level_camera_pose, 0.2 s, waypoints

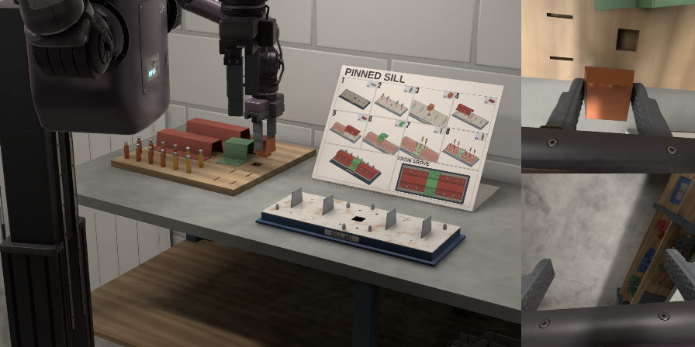R -26 316 1226, 0 100 0, 18 0 98, 110. L 7 659 2086, 0 100 0, 56 0 83, 46. Base. Camera 746, 0 33 94, 100 1 0
R494579557500600500518500598110 L502665771500600500556500583046 B500500500

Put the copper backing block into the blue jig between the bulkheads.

R494579556500600500518500598110 L507662759500600500557500582036
